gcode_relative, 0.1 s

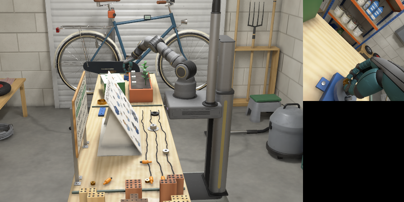R 404 -475 59, 2 -2 -100, 98 -18 2, 7, tips 13 29 104, 20 50 105, 5 45 105. Base. Camera 405 2078 766, -6 -94 -34, -100 7 0

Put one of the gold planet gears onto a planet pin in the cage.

G91 G1 X0.0 Y0.0 Z0.0 A0.0 B0.0 C0.0 S0.0
M100 (thumb) -1.3 -0.3 -0.4
